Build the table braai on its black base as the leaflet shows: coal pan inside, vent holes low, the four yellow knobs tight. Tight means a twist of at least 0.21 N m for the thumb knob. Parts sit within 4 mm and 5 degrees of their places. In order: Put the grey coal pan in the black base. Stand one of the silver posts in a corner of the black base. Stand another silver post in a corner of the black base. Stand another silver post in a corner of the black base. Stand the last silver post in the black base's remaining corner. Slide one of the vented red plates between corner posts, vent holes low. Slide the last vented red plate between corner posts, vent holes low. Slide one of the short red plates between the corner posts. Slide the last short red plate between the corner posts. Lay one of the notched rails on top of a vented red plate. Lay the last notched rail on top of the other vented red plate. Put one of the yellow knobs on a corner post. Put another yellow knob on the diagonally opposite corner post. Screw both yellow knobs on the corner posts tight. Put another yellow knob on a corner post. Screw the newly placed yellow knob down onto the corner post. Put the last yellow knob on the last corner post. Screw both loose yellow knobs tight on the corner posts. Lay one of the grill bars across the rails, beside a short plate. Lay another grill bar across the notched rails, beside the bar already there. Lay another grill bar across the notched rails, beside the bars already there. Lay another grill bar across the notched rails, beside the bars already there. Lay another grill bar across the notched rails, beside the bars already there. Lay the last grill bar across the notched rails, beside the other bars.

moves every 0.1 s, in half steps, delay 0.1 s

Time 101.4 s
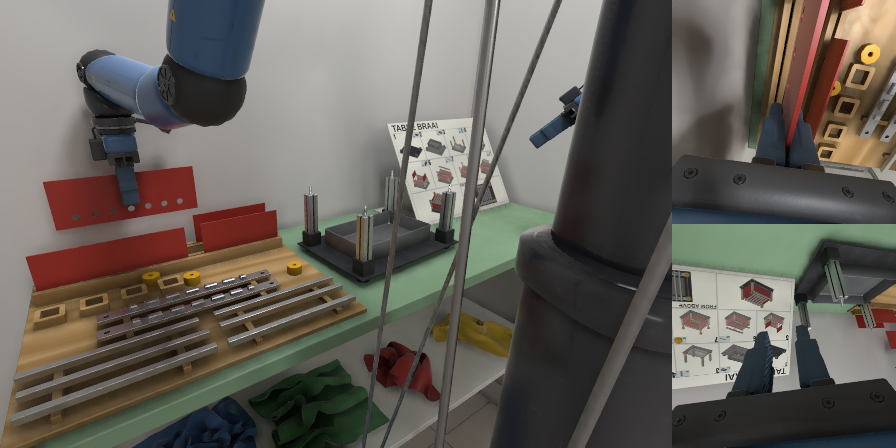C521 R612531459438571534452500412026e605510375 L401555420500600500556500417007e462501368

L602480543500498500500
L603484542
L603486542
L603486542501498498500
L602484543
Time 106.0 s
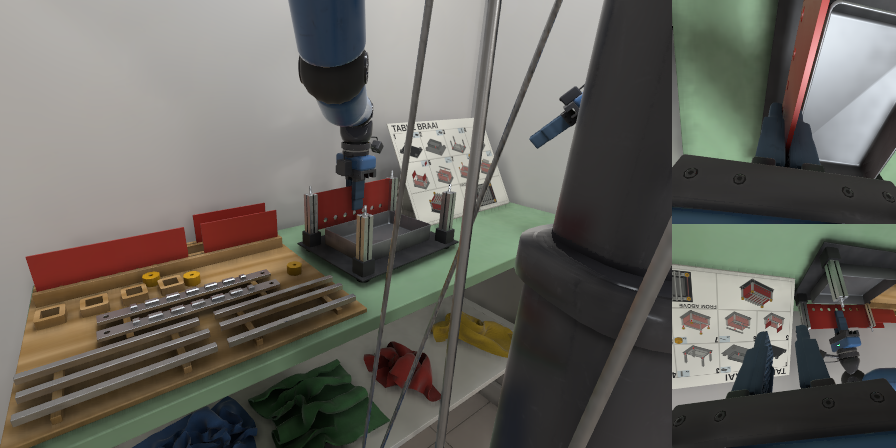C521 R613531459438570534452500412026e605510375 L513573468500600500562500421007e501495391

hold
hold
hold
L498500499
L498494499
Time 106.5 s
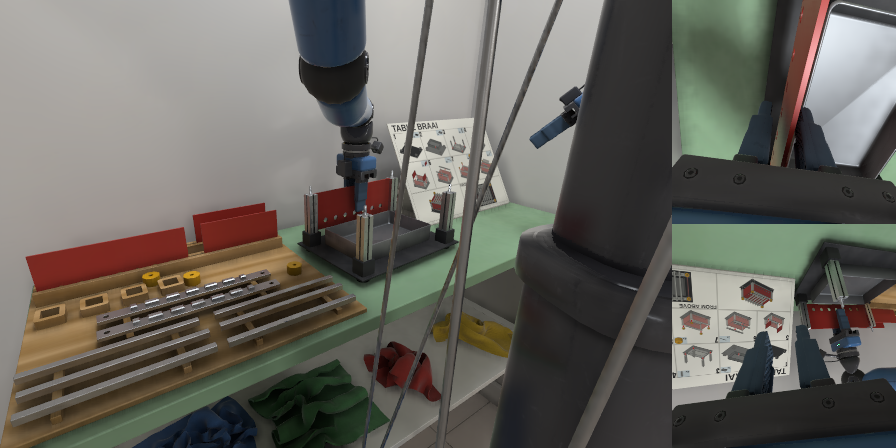C521 R613531459438570534452500412026e605510375 L513573468500600500562500421026e501495391

L498472499
L500448500
L498434499
L495434496500500500504
L485444490
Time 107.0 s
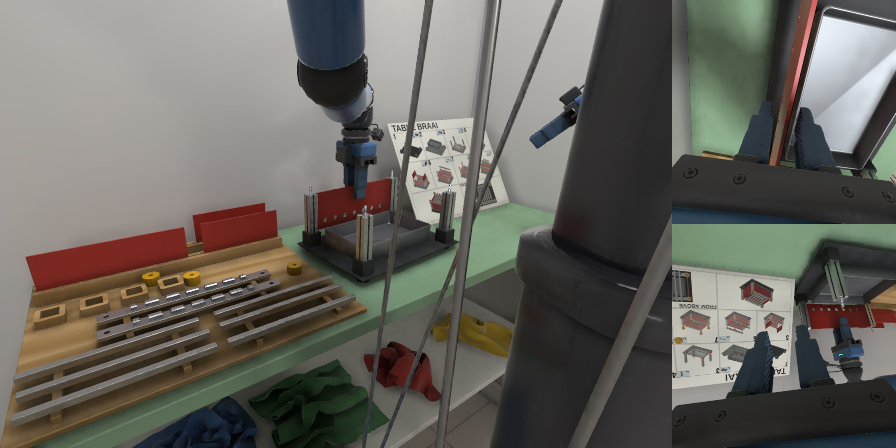C521 R613531459438570534452500412026e605510375 L513565468500600500562500421026e500497389

L468456482
L445472470500500497500
L425482459501502496500
L417490452
L419492454501502498500
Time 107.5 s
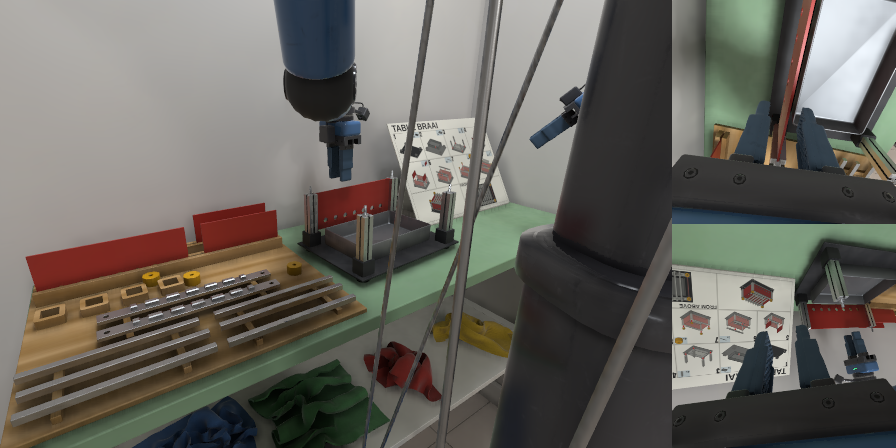C521 R613531459438570534452500412026e605510375 L504553462502600501562500421030e495501381

L434494461501502498500
L447498469501502498500
L448502472
L443504468501500498500
L433508462501502498500
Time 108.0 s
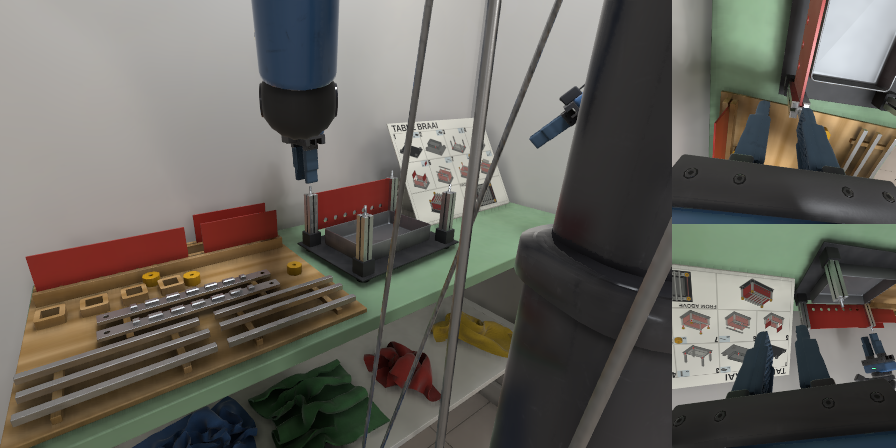C521 R613531459438570534452500412026e605510375 L485551452504600503560500420030e490506371

L425512456501502498500
L417514452503502497500
L412516450503502497500
L410516449503502497500
L410516449
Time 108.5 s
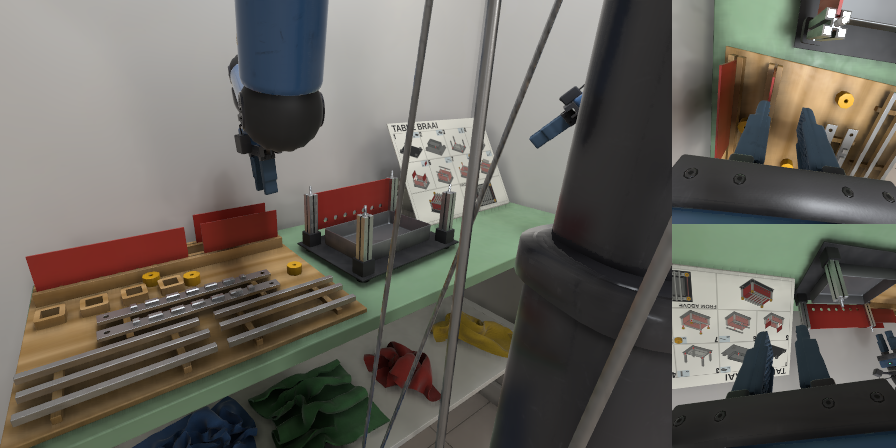C521 R613531459438570534452500412026e605510375 L462555439507600505559500419030e485508362

L412516450501502498500
L412516450503502497500
L410516449503502497500
L409516450501502498500
L409516450501502498500
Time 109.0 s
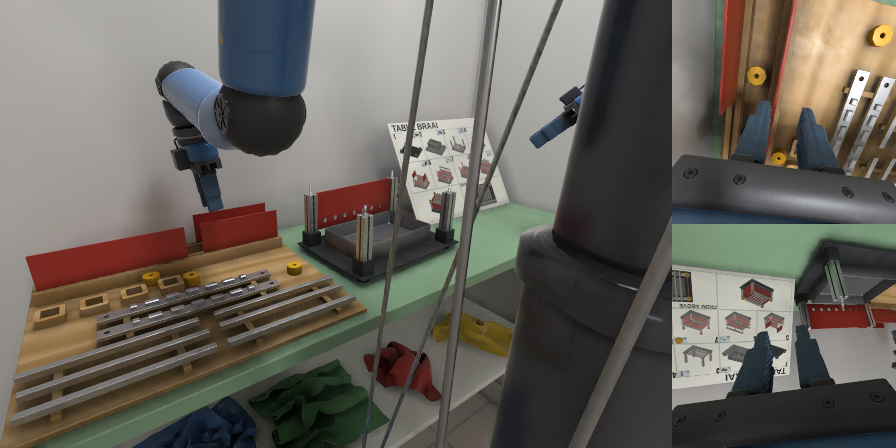C521 R613531459438570534452500412026e605510375 L437559424511599508557500418030e480508358

L413514451501502498500
L430512460501502498500
L448508472
L473504485
hold
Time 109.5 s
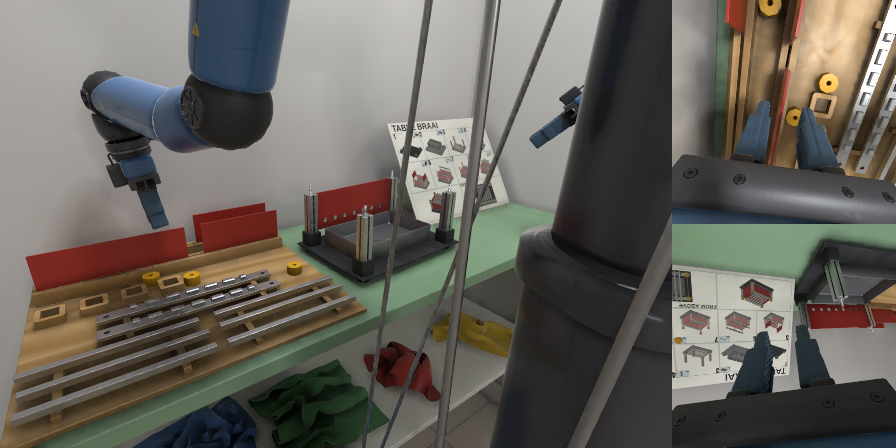C521 R613531459438570534452500412026e605510375 L416563413513599509556500417030e471506358

hold
hold
hold
hold
L482516487
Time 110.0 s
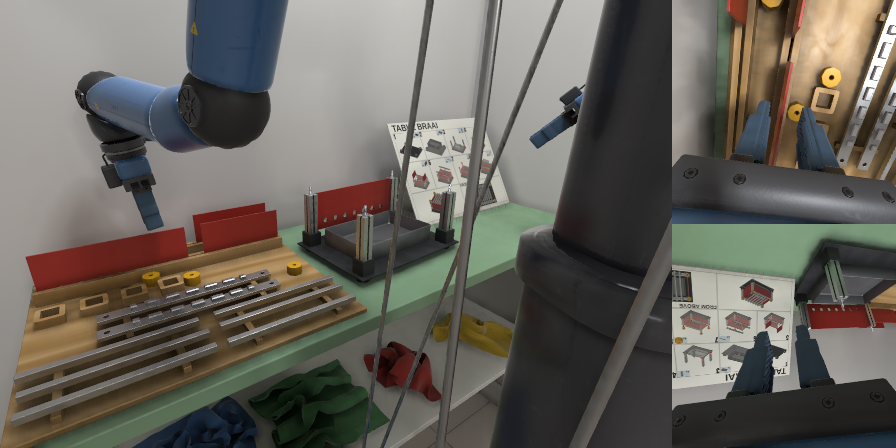C521 R613531459438570534452500412026e605510375 L415563412513599509556500417030e471506358

L464534475
L458550473
L459558474
L464556475
L470546480
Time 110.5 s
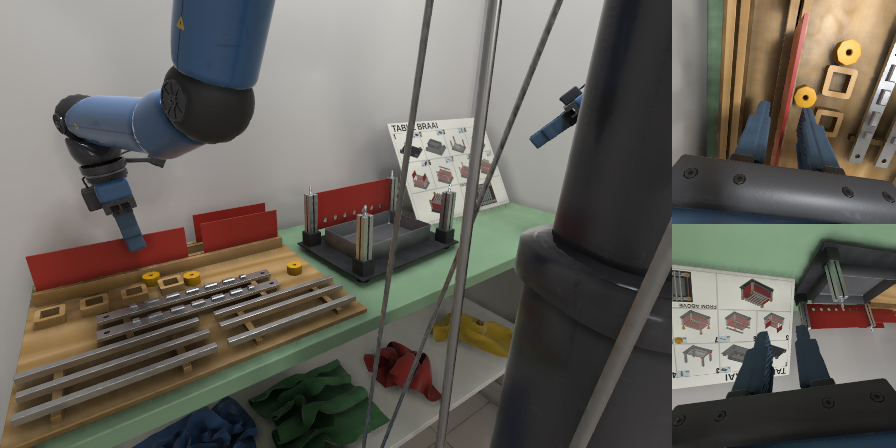C521 R613531459438570534452500412026e605510375 L407574407513599509556500417030e465505359

L480532486
L486520491
L494510495
hold
hold
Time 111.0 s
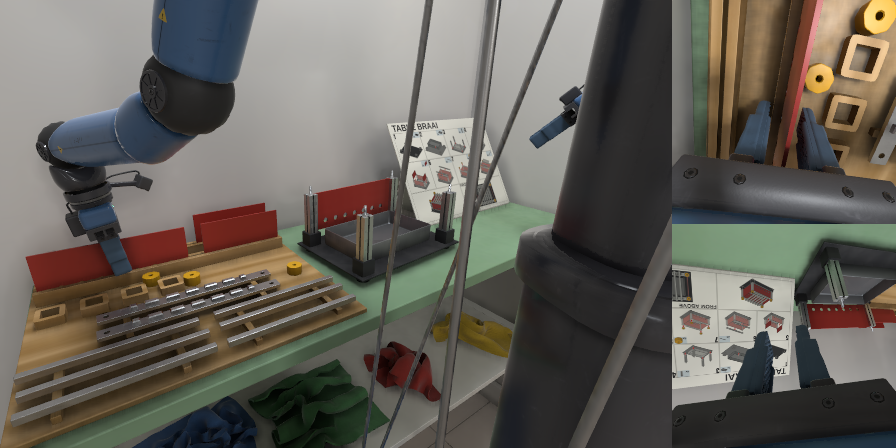C521 R613531459438570534452500412026e605510375 L401582403513599509556500417030e460503360

L500500500500500500470
hold
hold
hold
hold
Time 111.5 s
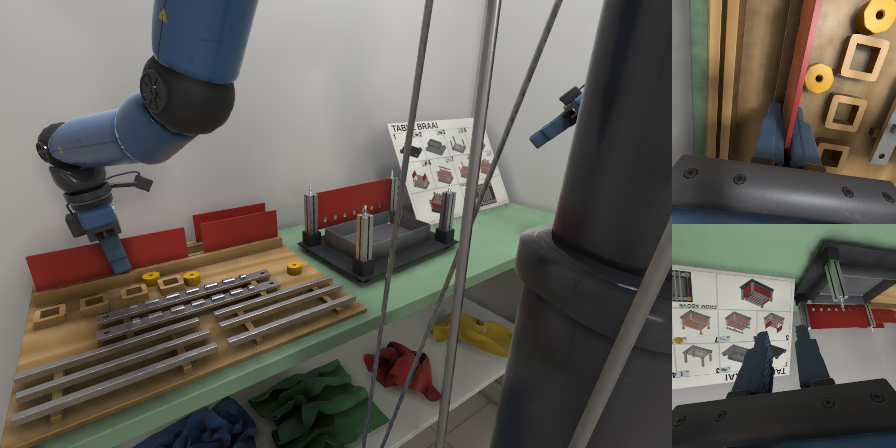C521 R613531459438570534452500412026e605510375 L401582403513599509556500417007e460503360

hold
L500494500
L500474500
L500450500
L500444500
L501450498
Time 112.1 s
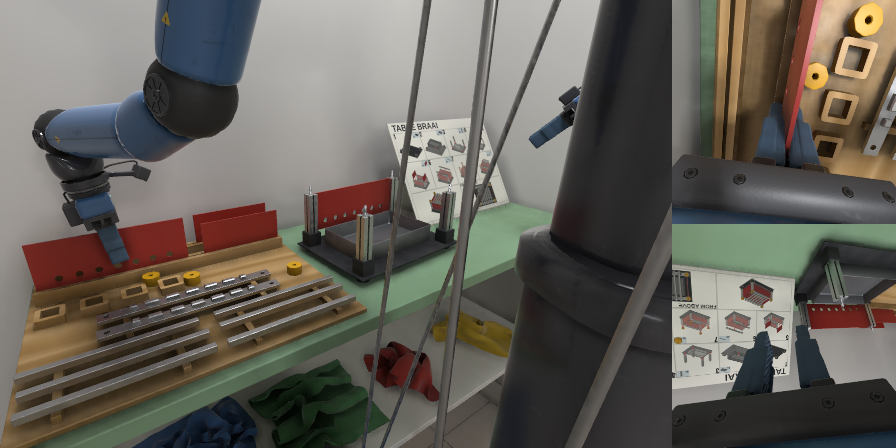C521 R612531460438571534452500412026e605510375 L401576403513599509556500417007e462503359

L500468500
hold
hold
hold
L532490506
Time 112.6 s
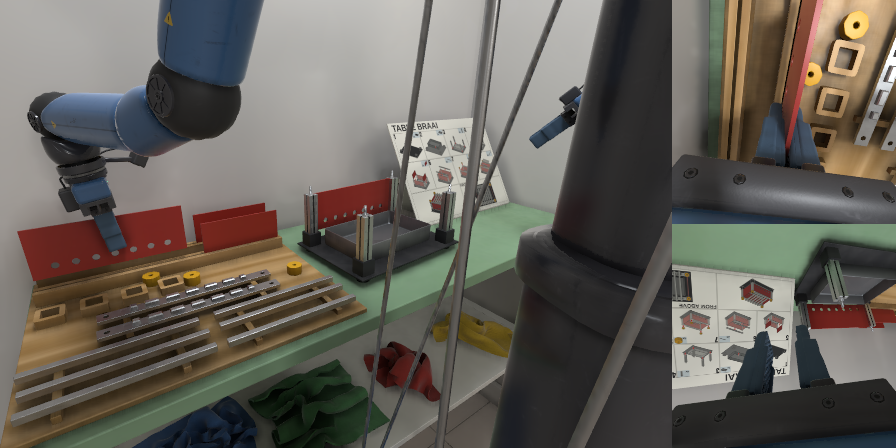C521 R613531459438570534452500412026e605510375 L401571403513599509556500417007e462504358

L565482512
L588478516
L601476519500498500500
L606476520
L603476520501498498500
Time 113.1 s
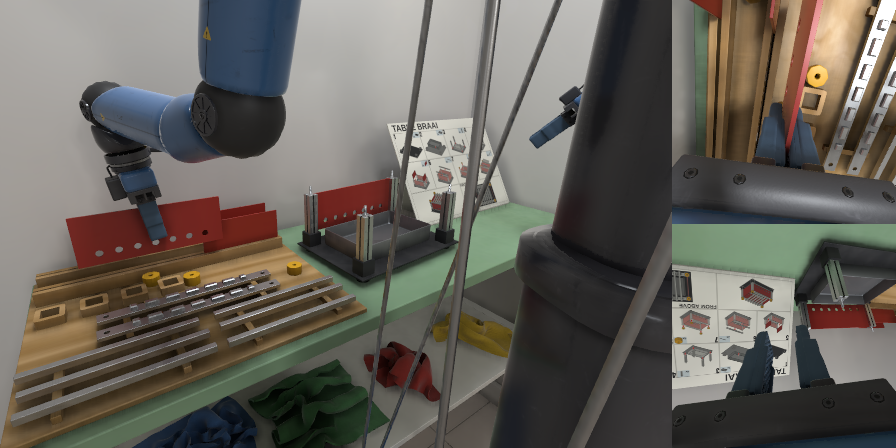C521 R613531459438571534452500413026e605510375 L422567408512599508557500418007e476508354

L601478522
L601478522
L603476520501498498500
L604476522
L604476522
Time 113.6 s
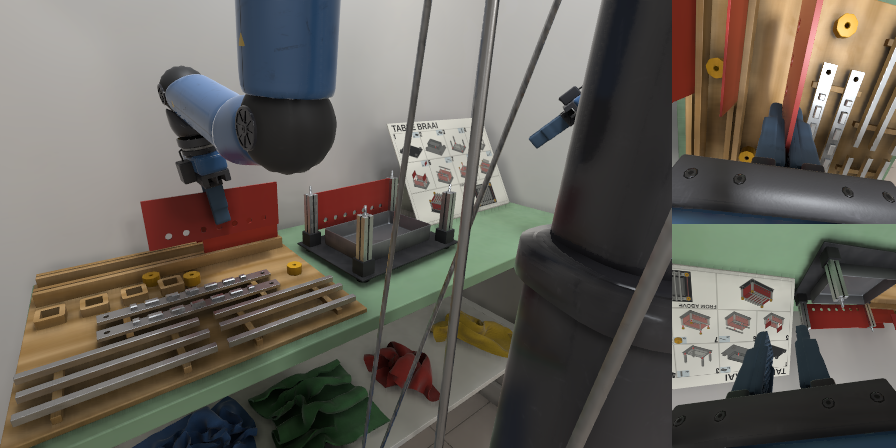C521 R612531459438571534452500412026e605510375 L450561413512599509558500419007e490511345

L604476522500498497500
L604476522
L603476523
L601478522
L603478520501498498500
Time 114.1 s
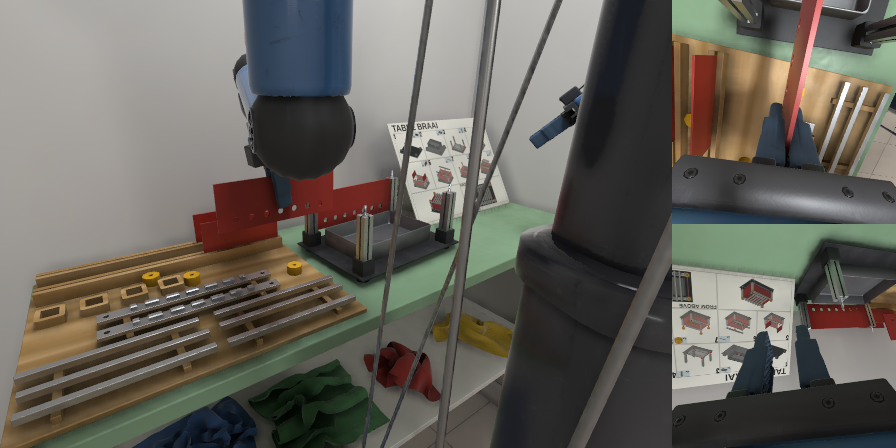C521 R613531459438571534452500412026e605510375 L479555420512599509559500419007e494511339

L604476522
L604476522
L603474523498498499500
L605474524
L605476524
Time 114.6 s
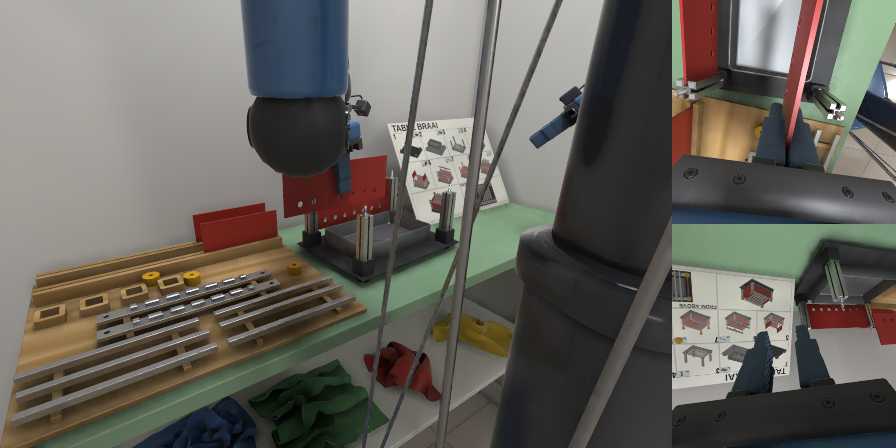C521 R613531459438571534452500413026e605510375 L507549425512599509561500421007e493511342

L603476523501500498500
L604476522501498498500
L601478522
L586484519
L565490515
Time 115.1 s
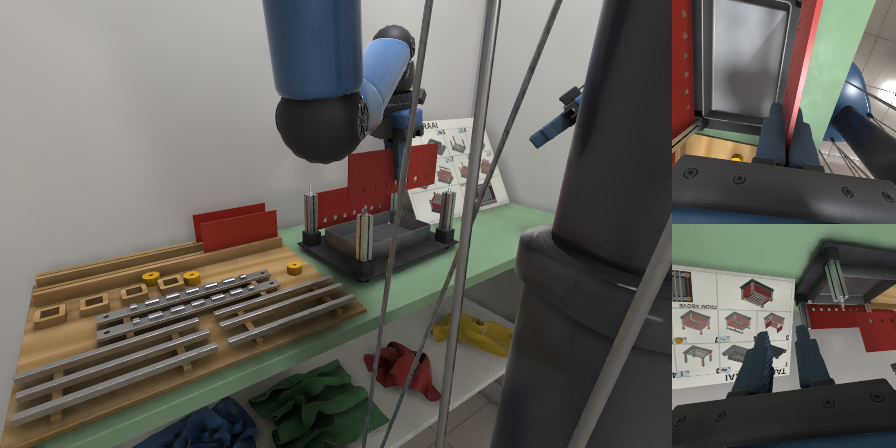C521 R613531459438571534452500413026e605510375 L535544431512599510561500421007e498510354

L536494509
hold
L500496500
hold
L500496500500498500500
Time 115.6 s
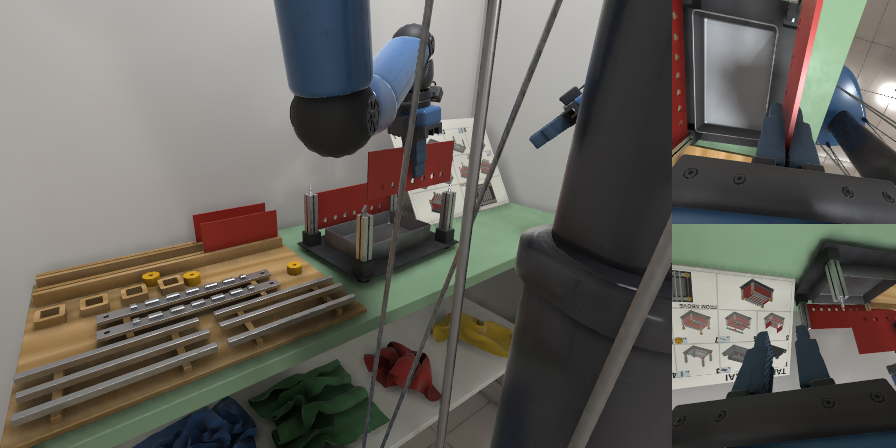C521 R613531459438570534452500412026e605510375 L542544433512599510561500421007e501509358

hold
L500500500
L502510501
L502520501
L500526500
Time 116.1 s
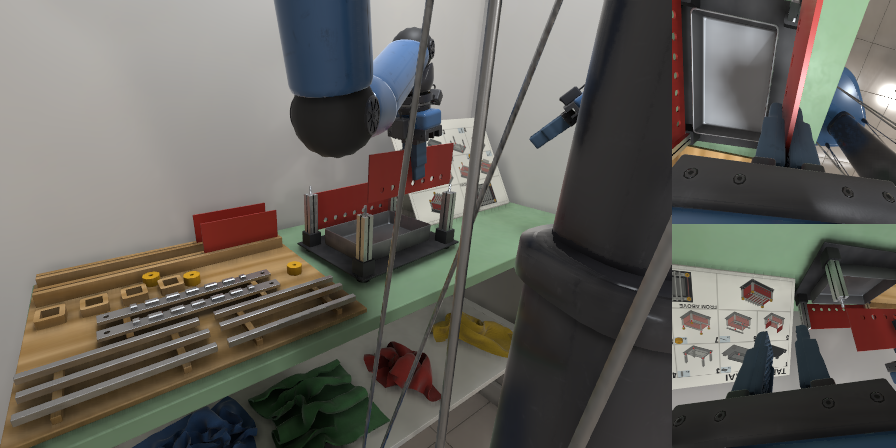C521 R613531459438570534452500412026e605510375 L542545433512599510562500422007e501509358

L498526499
L498524499
L500528497
L500540497
L500552500
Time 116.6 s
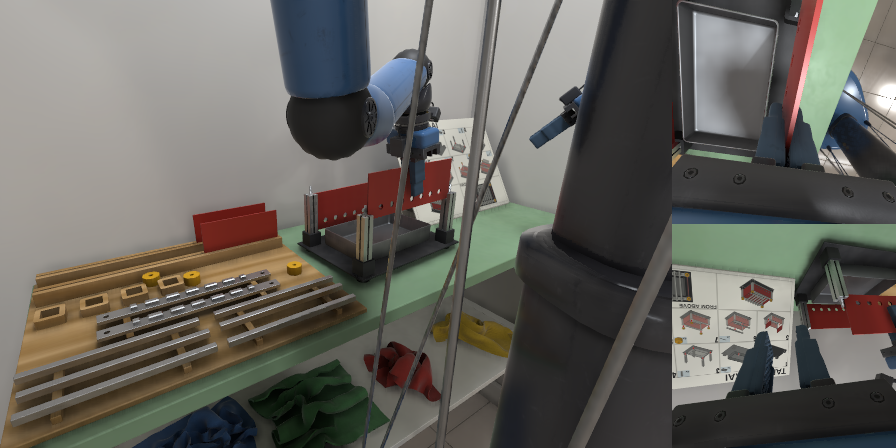C521 R613531459438570534452500412026e605510375 L542555433512599510562500422007e500509356

L500558500
L500556500
L498548499
L498534499
L501522498
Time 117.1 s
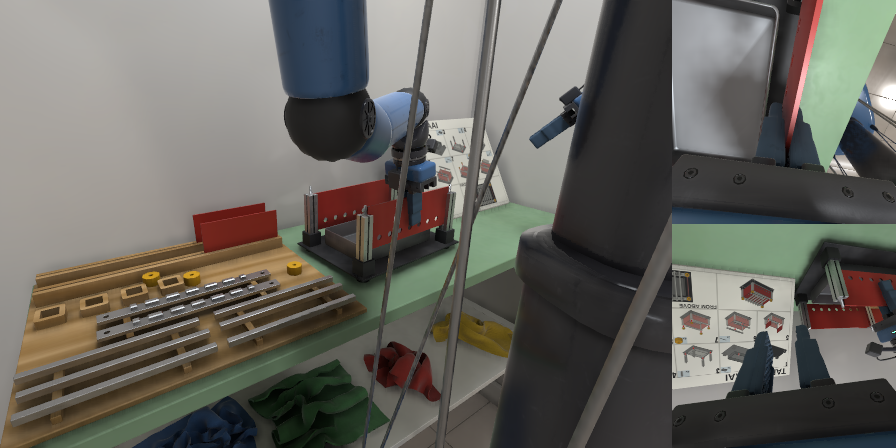C521 R613531459438571534452500412026e605510375 L542570433512599510562500422007e500509355

L501512498
hold
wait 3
L500500500500500500519
hold
hold
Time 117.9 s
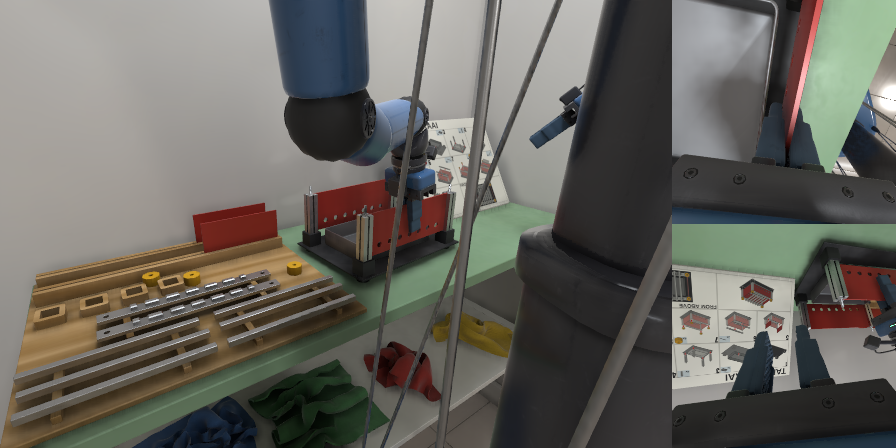C521 R613531459438570534452500412026e605510375 L542573433512599510562500422007e500509355

hold
hold
hold
L500486500
L500460500
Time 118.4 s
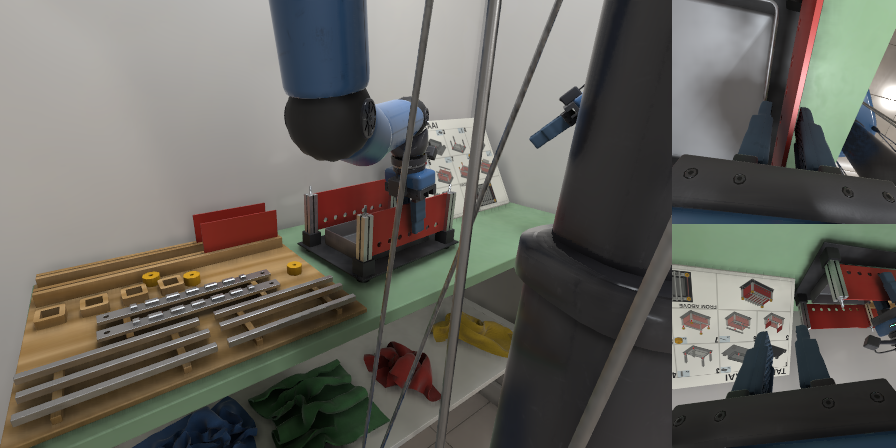C521 R613531459438570534452500412026e605510375 L542573433512599510562500422026e500509355

L500440500
L498434499
L494440501
L487450503
L471462507499500502504
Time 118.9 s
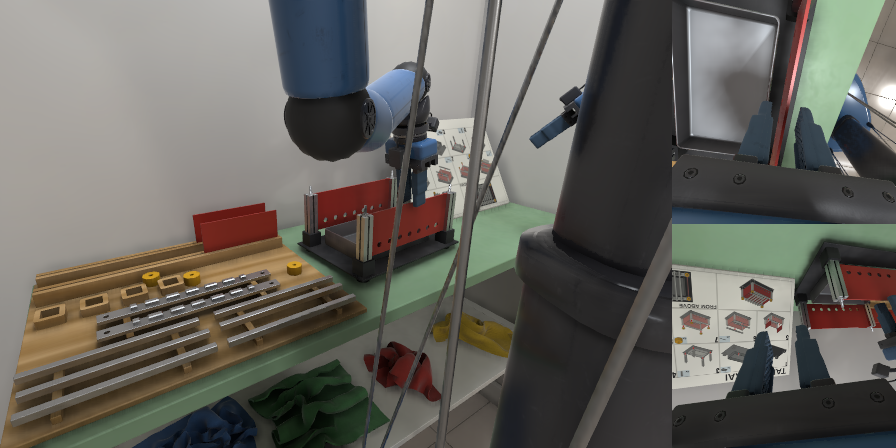C521 R613531459438570534452500412026e605510375 L541558433512599510562500422026e500509355

L446478512497502503500
L425488518496502505500
L410492521495502506500
L400492523495502506500
L397492524495502506500
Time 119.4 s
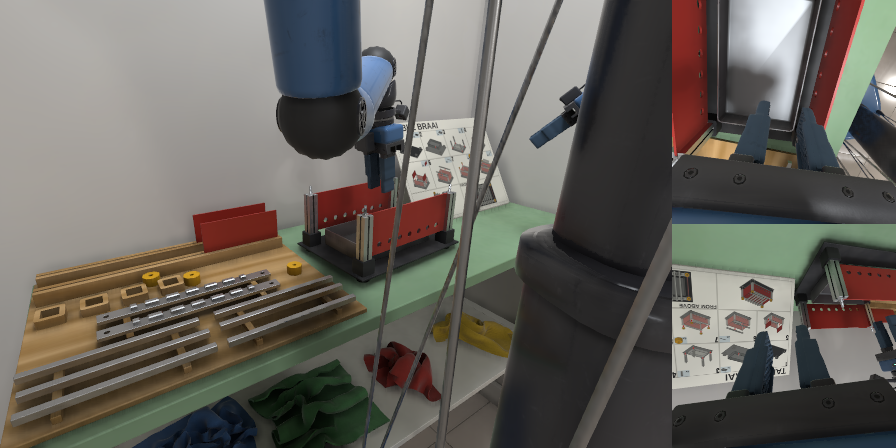C521 R613531459438570534452500412026e605510375 L525552437510599507561500421030e498509357

L397492524495504509500
L398494522495504509500
L400494523496502507500
L397496524496502507500
L397502524496502507500
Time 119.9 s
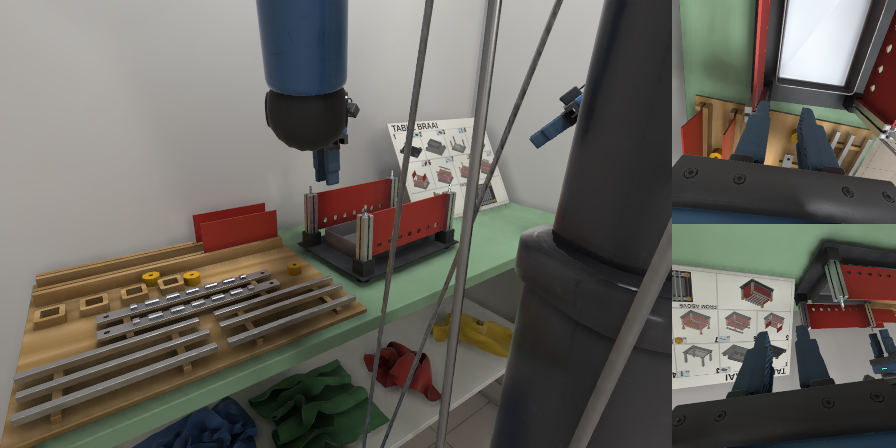C521 R613531459438570534452500412026e605510375 L497550444504600503559500419030e493508364

L400512523496502507500
L401522522495502509500
L404530522496502507500
L406536523496502507500
L408538523496502507500
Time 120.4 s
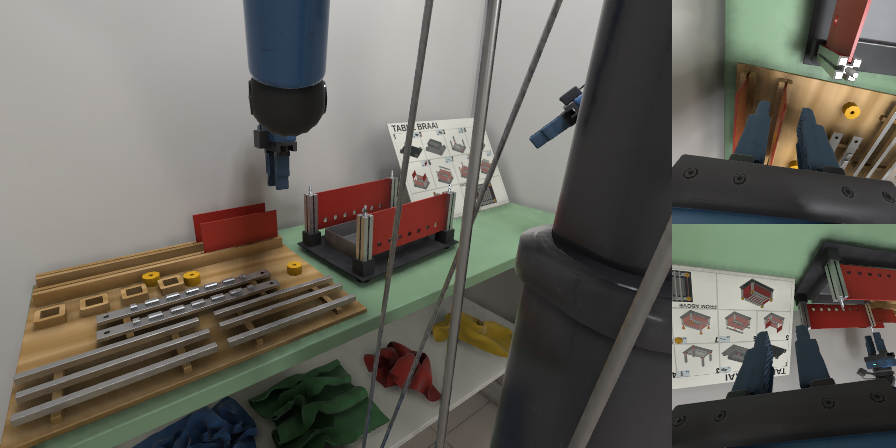C521 R613531459438570534452500412026e605510375 L466556450498600498557500418030e486505373

L418534520498504506500
L436528514499502504500
L461518509499500504500
L483506504
hold
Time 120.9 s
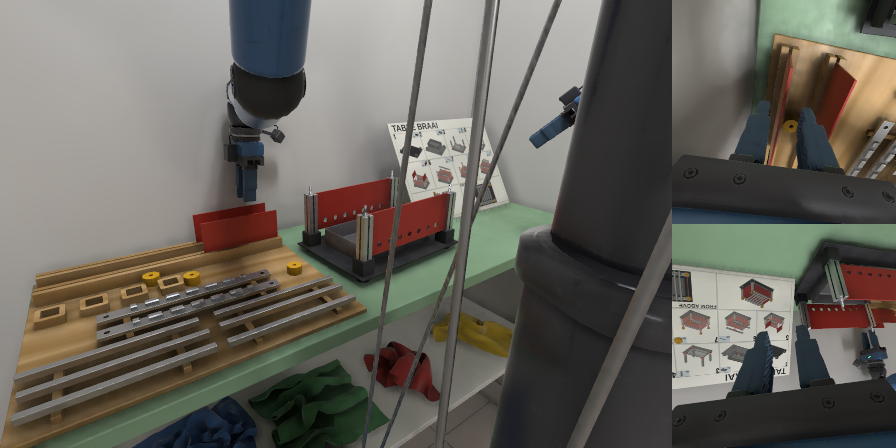C521 R612531459438571534452500412026e605510375 L449563455494600495556500417030e479500381

hold
hold
hold
L488520493
L477540484
